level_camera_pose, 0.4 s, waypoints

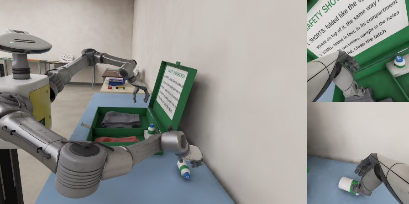R 195 470 743, -7 83 55, 99 -1 13, 33, tips 15 26 134, 25 76 135, 7 76 135, -12 76 131. L -63 333 1231, 1 100 0, -93 0 -35, 59, tips 12 -13 134, 25 -88 135, 7 -89 135, -11 -89 131. Base. Camera 557, 2 26 96, 100 -8 0
R549617436493583555599499513033t500500500i500500500m500500500r500500500 L484583558501600500407500465059t500500500i500500500m500500500r500500500 B500500500

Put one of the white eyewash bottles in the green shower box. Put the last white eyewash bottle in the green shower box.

R549620436494582557599500510063t497484500i500516500m499516500r500516500 Li500501500
